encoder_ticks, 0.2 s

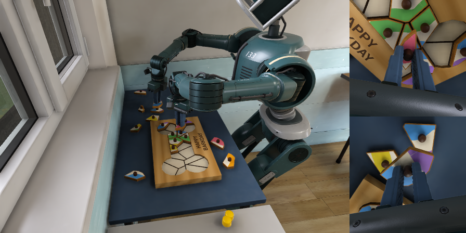R joints 93 30 -100 91 -95 82 -87, 511 -130 95, 10 -6 -99, -52 -85 0, 14. L joints 101 29 -109 112 94 -74 -49, 394 80 94, 1 0 -100, 77 -64 1, 14. Torso joints 310. Base. Camera 397 887 656, 2 -84 -55, -100 0 -4
3103,2390,913,3088,971,2978,1061,14,3196,2379,813,3321,3115,1205,1487,14,310,0,0,2048

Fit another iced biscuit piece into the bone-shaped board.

3110,2339,909,3172,971,2990,1270,11,3220,2507,780,3368,3112,1205,1413,11,310,0,0,2048
